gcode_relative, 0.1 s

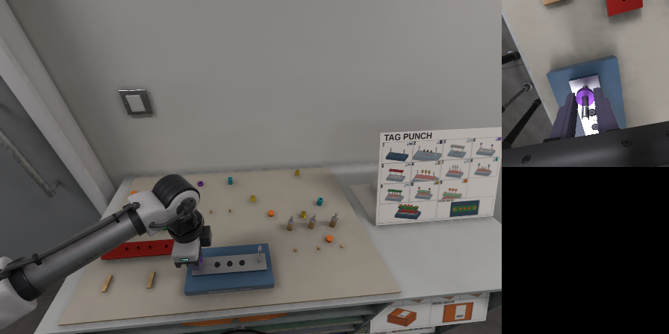R 521 103 961, -1 -1 -100, 100 -1 -1, 23. Base. Head -5 39. Camera 255 -7 1460, 78 -7 -63, -8 -100 0

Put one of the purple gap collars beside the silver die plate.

G91 G1 X-0.3 Y-0.1 Z-7.0 A0.0 B0.0 C0.0 S0.4
